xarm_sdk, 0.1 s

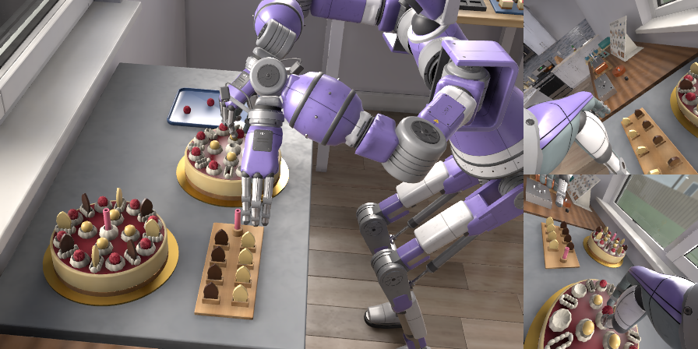R 559 120 925, -1 0 -100, 87 50 -1, 8, tips 15 29 124, 15 60 126, 7 44 70, -10 41 62. L 561 442 983, -1 0 -100, -18 -98 0, 96, tips 15 12 123, 21 -106 124, 4 -106 125, -13 -107 122. Base. Camera 678 1414 1756, -11 -80 -59, -99 10 4
right.set_servo_cartesian([558.7, 119.7, 925.4, -179.6, 0.0, 119.9])
right.set_gripper_position(68)
right.move_thumb(15.1, 29.3, 124.1)
right.move_index(15.5, 60.3, 125.7)
right.move_middle(6.5, 43.7, 70.0)
right.move_ring(-10.2, 40.6, 61.6)
left.set_servo_cartesian([560.6, 442.2, 983.1, 180.0, 0.3, -10.6])
left.set_gripper_position(850)
left.move_thumb(15.1, 12.0, 123.1)
left.move_index(21.1, -105.7, 124.2)
left.move_middle(4.0, -106.2, 125.3)
left.move_ring(-12.5, -106.9, 121.5)
base.move(0.0, 0.0, 0.0)

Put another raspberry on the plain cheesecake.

right.set_servo_cartesian([555.3, 167.7, 920.4, -179.9, -0.1, 119.9])
right.set_gripper_position(0)
right.move_thumb(15.1, 33.0, 123.3)
right.move_index(15.4, 56.7, 124.7)
right.move_middle(6.4, 43.6, 69.7)
right.move_ring(-10.2, 40.6, 61.5)
left.set_servo_cartesian([560.6, 442.2, 983.0, 179.9, 0.3, -10.6])
